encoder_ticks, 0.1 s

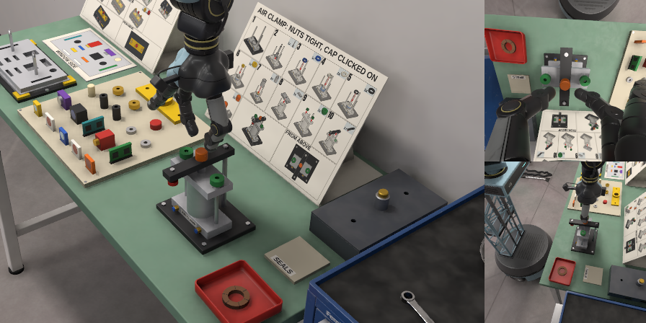R joints 60 35 53 112 -36 51 -78, 624 -193 216, 0 0 -100, 0 100 0, 34, tips 0 -30 175, 30 122 160, 0 28 178, -30 123 158. Torso joints 570. Base. Camera -7 -1116 981, 50 63 -60, 80 -60 4
2727,2444,2651,3322,1641,2629,1160,34,0,-30,175,30,122,160,0,28,178,-30,123,158,570,0,0,2048

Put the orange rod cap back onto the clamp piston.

2760,2415,2695,3301,1677,2680,1135,35,0,-31,175,30,124,157,0,27,178,-30,123,158,569,0,0,2048
